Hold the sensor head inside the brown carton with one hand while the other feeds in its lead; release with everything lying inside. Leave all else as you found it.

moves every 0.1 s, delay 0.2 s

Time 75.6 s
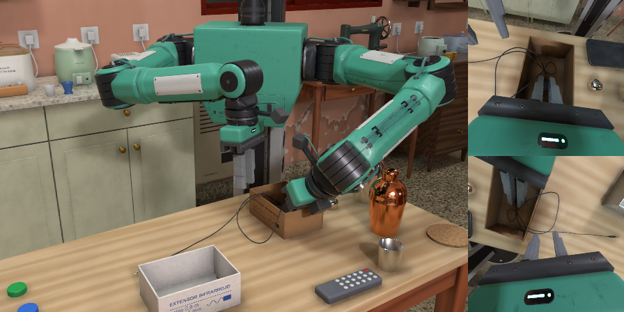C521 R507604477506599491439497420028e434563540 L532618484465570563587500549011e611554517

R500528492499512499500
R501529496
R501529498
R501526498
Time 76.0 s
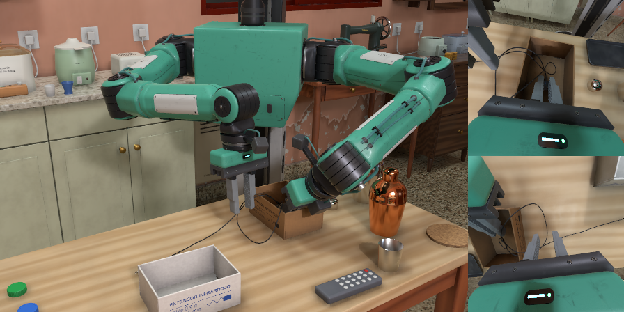C521 R507614471507599491419500442028e436569540 L532618484465570563587500549011e611554517

R501521499
R500511500
hold
hold
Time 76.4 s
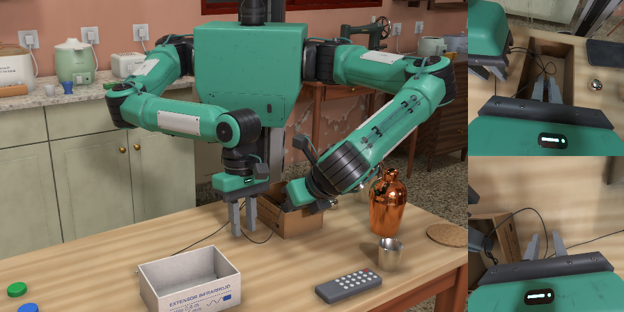C521 R508626470506599490418499442028e438575541 L532618484465570563587500549011e611554517

R499500502500500500472
hold
R499500501
hold
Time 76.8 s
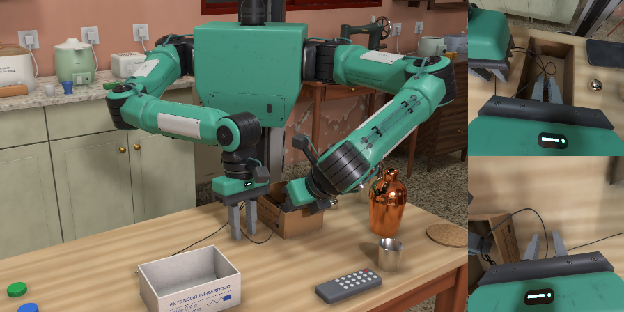C521 R507627470506599490419499442027e438575541 L532618484465570563587500549011e611554517

hold
hold
hold
hold
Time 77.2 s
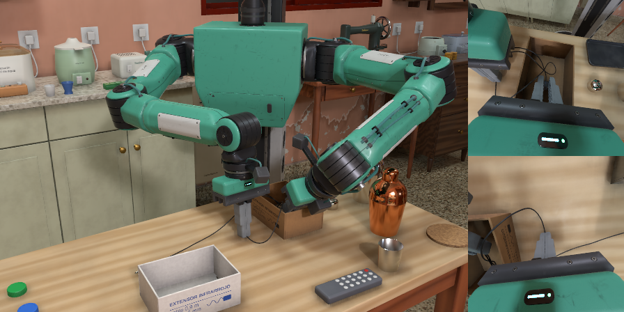C521 R507627470506599490419500442000e438575541 L532618484465570563587500549011e611554517

R499498501
R500488501
R500474501500499499500
R501460502499498499500
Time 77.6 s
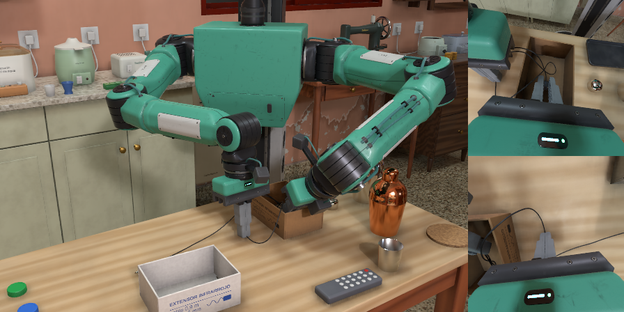C521 R507627470506599490418499442000e438575541 L532618484465570563587500549011e611554517

R502455503499497499500
R502469503
R501488502
hold
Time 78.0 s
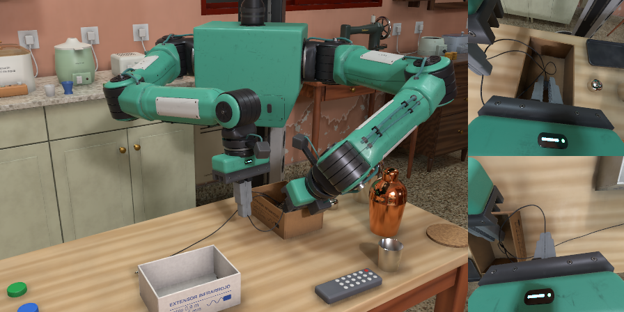C521 R508611470508599490420500440000e437566540 L532618484465570563587500549011e611554517

R499499501
R500498502
R508494508498497499500
R519489514496494498500
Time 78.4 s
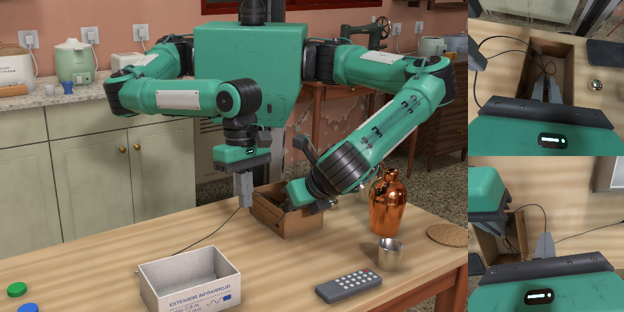C521 R508610470508599490420500440000e437566540 L532618484465570563587500549011e611554517

R529484521493491496500
R535481526492489495500
R538480528491488495500
R537482529491488495500
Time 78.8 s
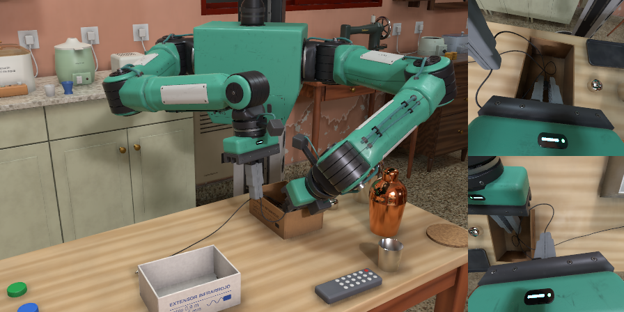C521 R516606475512598485425499434000e437565540 L532618484465570563587500549011e611554517

R526494533493490495500
R511508536494492496500
R496525530496495498500e480524506
R489537520498496500500
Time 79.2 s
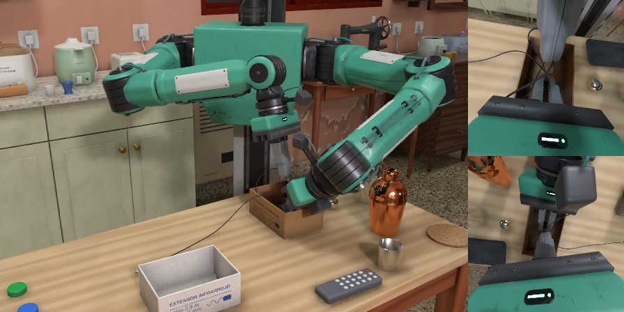C521 R530600487522595476437494423000e436565540 L533618484465570563587500549011e611554517

R495542507498490503500
R503538497496480506500
R506527495493469509500
R503515497490462511500
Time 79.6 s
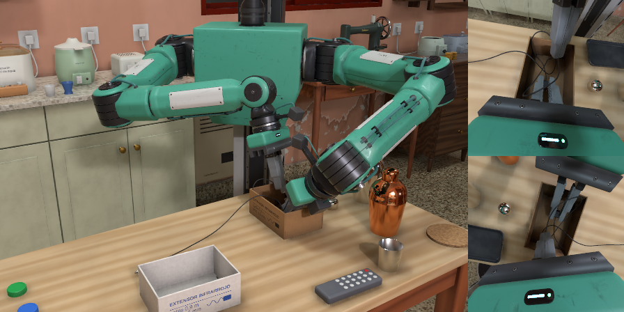C521 R529614496524593473445490417000e430574542 L532618484465570563587500549011e611554517

R501506499489459512500
R500503500489458512500
R500501500489457512500
R500501500490458512500
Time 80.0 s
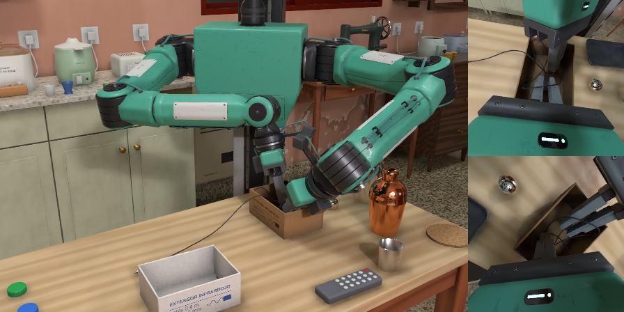C521 R531622494524593474496474404000e431574542 L532618484465570563587500549011e611554517

R500501501490459511500
R500501501490461511500
R499499501492469509500
R500500501495478506500
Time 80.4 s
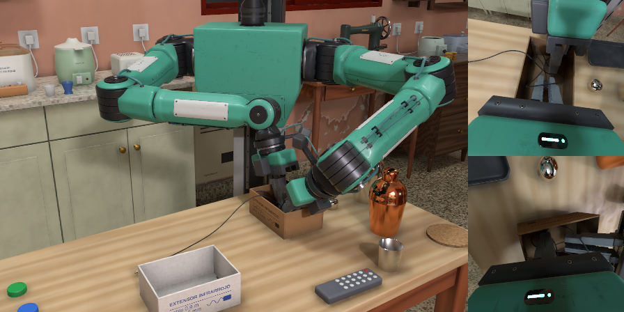C521 R531623494524593474556465425000e431570541 L532618484465570563587500549011e611554517

R500499501497488503500
hold
hold
R499499501
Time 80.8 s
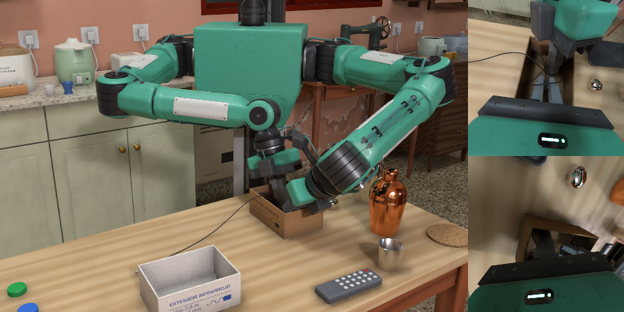C521 R531624494524593474581466453000e431567541 L532618484465570563587500549011e611554517

R499499501500500500512
hold
hold
hold
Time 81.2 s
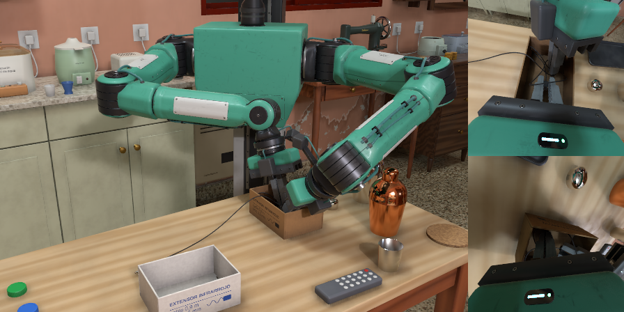C521 R531624494524593474581466453012e431567541 L532618484465570563587500549011e611554517

R499497501
R497489504
R494478507
R491468510
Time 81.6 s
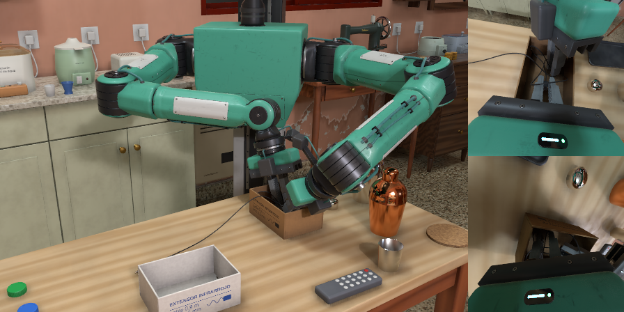C521 R531623494524593474581466453012e431567541 L532618484465570563587500549011e611554517

R489463512
R487461515501500501500
R485462518503500503500
R480465522505500505500
